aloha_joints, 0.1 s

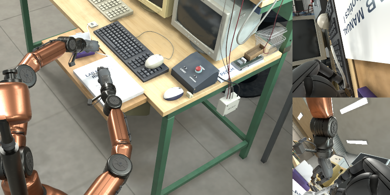R joints -15 100 82 50 -1 2 -100, 540 423 84, 31 80 -51, 18 48 86, 0, tips 13 30 104, 13 48 105, 6 37 56, -8 35 50. L joints 56 45 40 56 -24 22 -81, 619 606 52, 40 59 -70, -87 50 -8, 0, tips 13 -33 103, 14 -45 105, 5 -38 53, -8 -36 47. Torso joints 10. Camera -230 -808 1399, 46 54 -71, 80 -59 8
[0.970, 0.784, 0.700, 0.976, -0.417, 0.389, -1.413, 0.00, 0.013, -0.033, 0.103, 0.014, -0.045, 0.105, 0.005, -0.038, 0.053, -0.008, -0.036, 0.047, -0.263, 1.747, 1.429, 0.880, -0.016, 0.036, -1.742, 0.00, 0.013, 0.030, 0.104, 0.013, 0.048, 0.105, 0.006, 0.037, 0.056, -0.008, 0.035, 0.050, 0.010]

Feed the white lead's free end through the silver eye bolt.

[0.983, 0.789, 0.700, 1.004, -0.417, 0.360, -1.417, 0.00, 0.014, -0.040, 0.101, 0.016, -0.036, 0.101, 0.005, -0.038, 0.053, -0.008, -0.035, 0.048, -0.262, 1.747, 1.430, 0.882, -0.016, 0.035, -1.742, 0.00, 0.014, 0.034, 0.103, 0.014, 0.044, 0.104, 0.006, 0.037, 0.056, -0.008, 0.035, 0.050, 0.010]
